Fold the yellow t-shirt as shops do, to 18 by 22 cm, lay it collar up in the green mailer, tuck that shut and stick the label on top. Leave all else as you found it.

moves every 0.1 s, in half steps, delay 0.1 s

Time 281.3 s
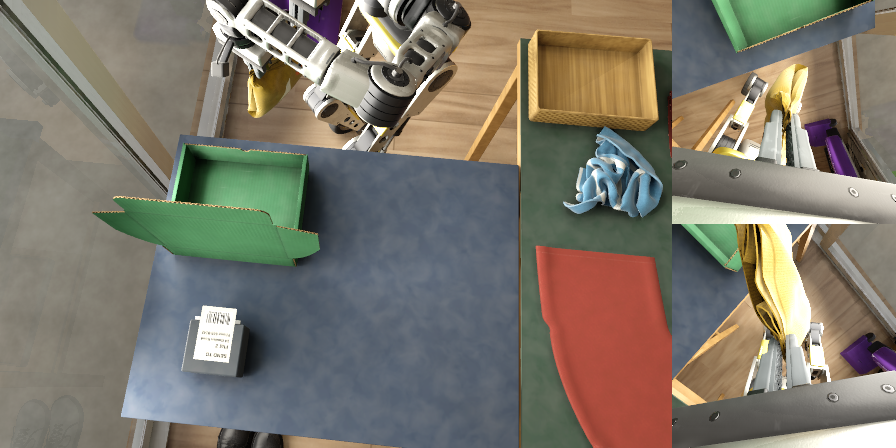C573 R478730424490599487420500559006e433690481 L459730398505600506420500559007e519689362

B559503548
R502500499 L502500499500498500500 B558503548
L502500499 B552502543
L500500500500500500500 B542501535
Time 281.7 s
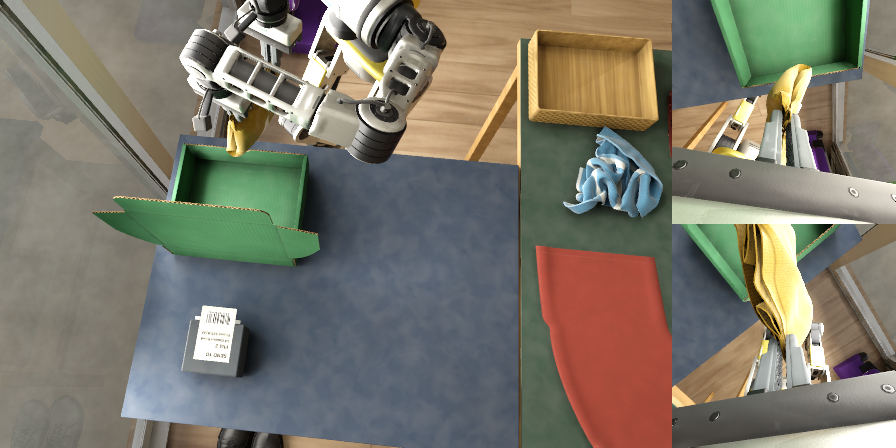C573 R466731402493599487412500548006e414690453 L451731373504600507412500547007e515689347

L501498502 B529501524
R501498504 B513500512
L501498504
hold
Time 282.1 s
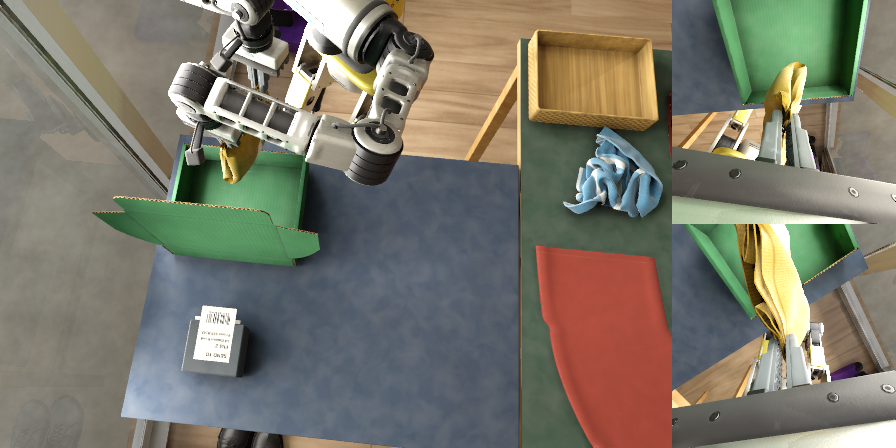C573 R461731391493599486409500542006e405690436 L448731362504600508409500542007e514690338

hold
hold
hold
hold
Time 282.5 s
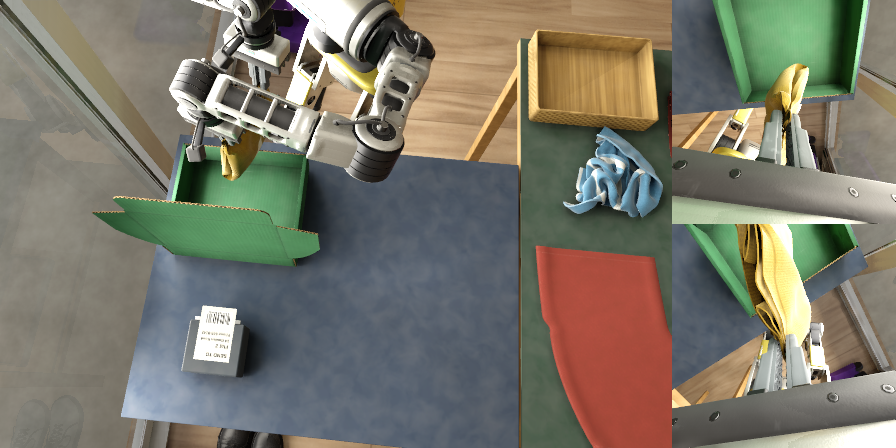C573 R462731392493599486409500542006e405690437 L448731363504600508409500542007e514689339

hold
R501500496500498500500 L502500495500498500500
R503500490500496500500 L507500489500496500500
R505500485498494501500 L510500481497494499500
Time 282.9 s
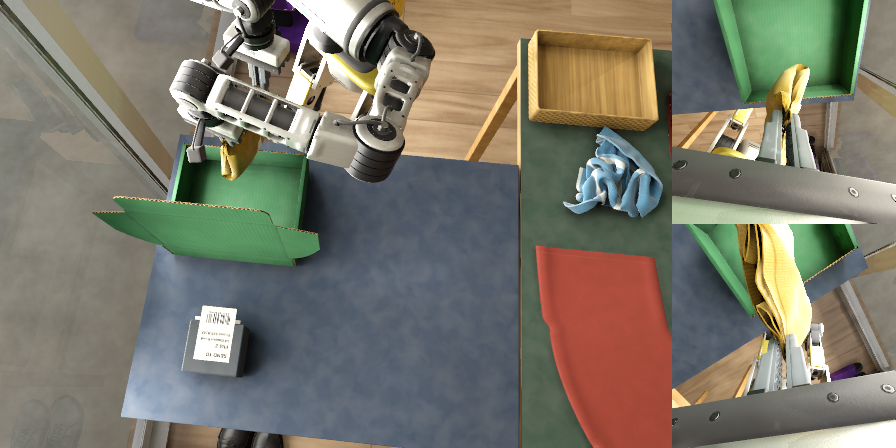C573 R462730392493599486409500542006e405690436 L448731362504600508409500541007e514690339

R506502481497492499500 L515502476497494499500
R507502476497492499500 L518502473497492499500
R508502474497490499500 L519502470497490499500
R507504472496488499500 L518502468497488499500
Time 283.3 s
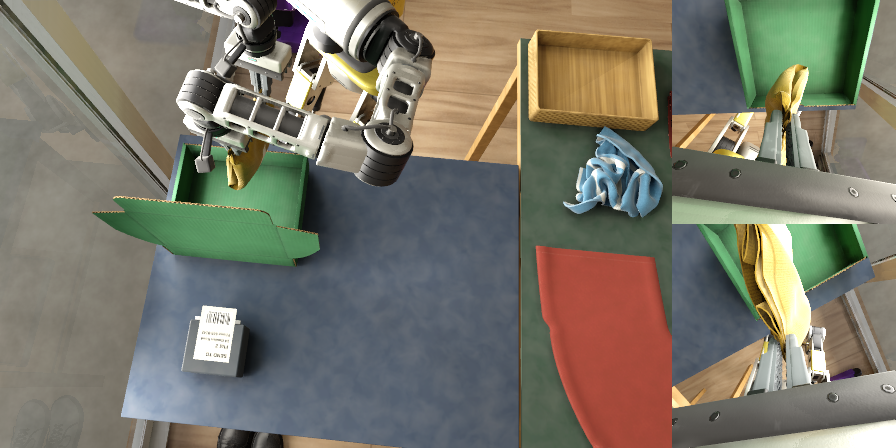C573 R463731388495599484407501537006e406691434 L452731357504600506407502536007e518690337

R506504475496488499500 L519502470496488499500
R508504474497490499500 L519504470496490499500
R508504476497490499500 L520504472497490499500
R507506476496488499500 L518506473497490499500
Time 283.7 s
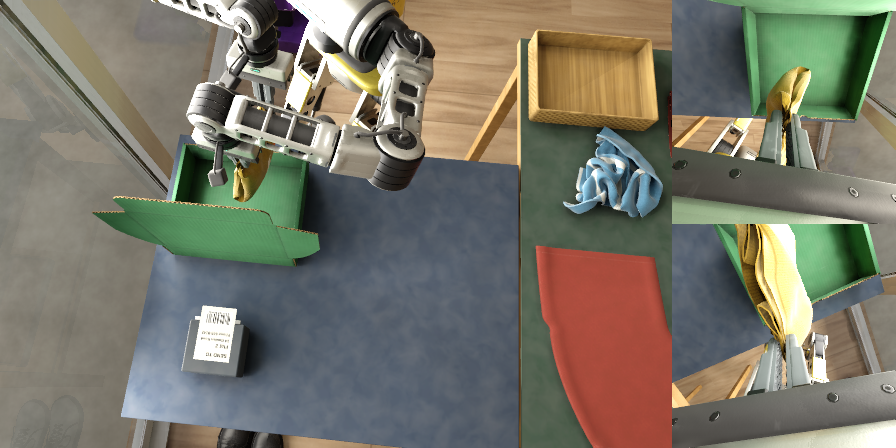C573 R465732382497598482404502529006e408693432 L456732351504600504404503529007e522691336

R507506476496488499500 L516506473497490499500
R508508476497490499500 L517508475496490499500
R508510476497490497500 L519510474496490499500
R507514476495492498500 L519514474497490497500e520502497
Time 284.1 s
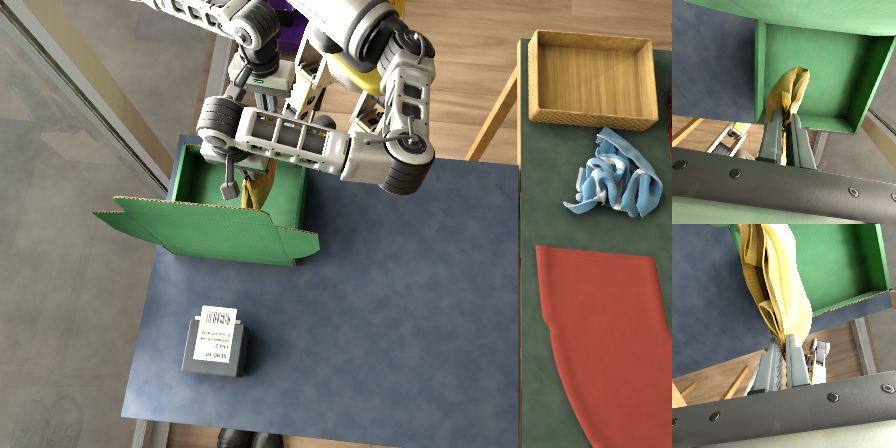C573 R466733377499598479402504521006e409695429 L459733345504600502402504521007e526693335

R507518476495492498500 L519518474497492497500e518502498
R507522476495492498500 L519522474495492498500
R507526478497492497500 L517526475495492498500
R506528481497492497500 L514528480497492497500
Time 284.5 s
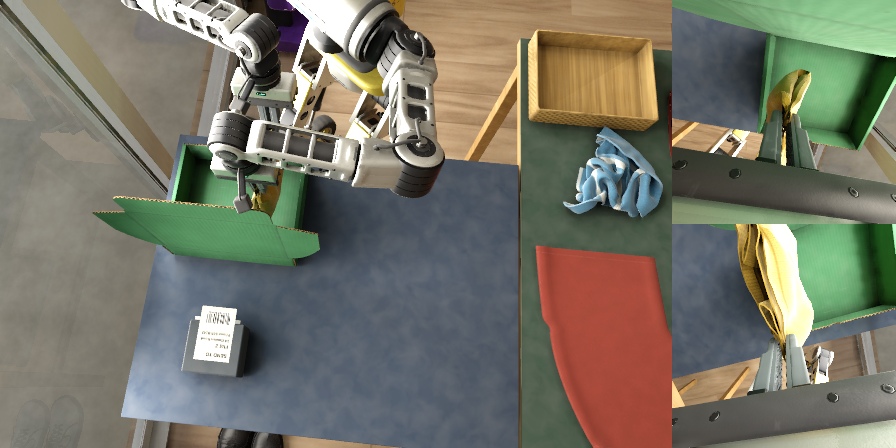C573 R468737372502597476401506515006e410698427 L464737340506600500401506515007e531694334

R505530485497492497500 L513530483497492497500
R505528490495494498500 L511530488497494497500
R506530494497494497500 L509530495497496497500
R505530496499498496500 L506530498499496496500
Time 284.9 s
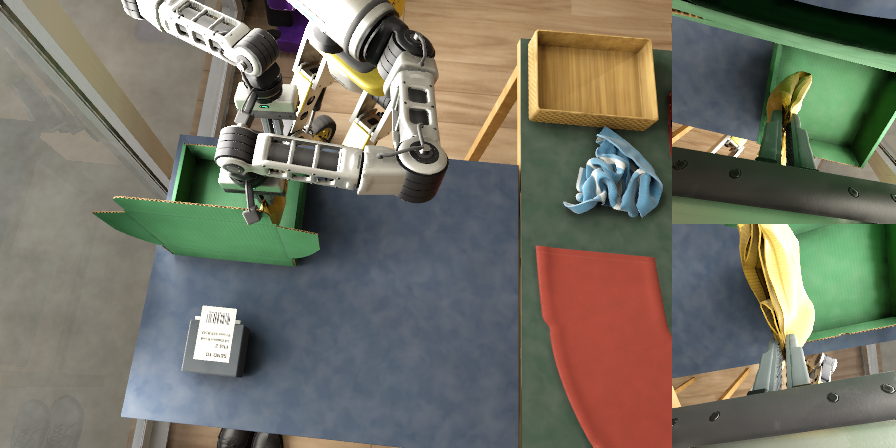C573 R469744369505596474401508510006e409702426 L466744336509600498401509510007e533697333

R504532499499500496500 L506530498499498496500
R504532499499500496500 L506532498
R504534501 L506534498499500498500
R504534499501500496500 L504536499501500497500
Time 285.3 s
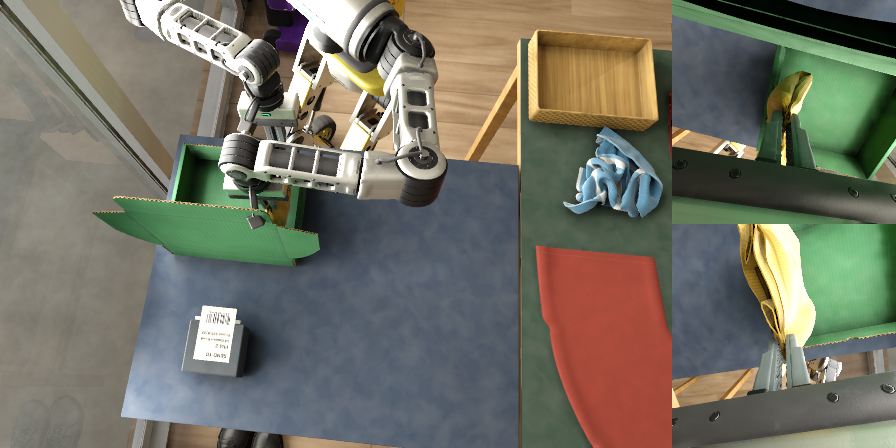C573 R470751368508596473401511509006e408707425 L467750336511599497401511509007e533699332

R504536499 L504536499501500496500
R504534499e494510502 L502534499
R504530501499498498500e496510501 L502530499499500498500
R503522501 L500522500
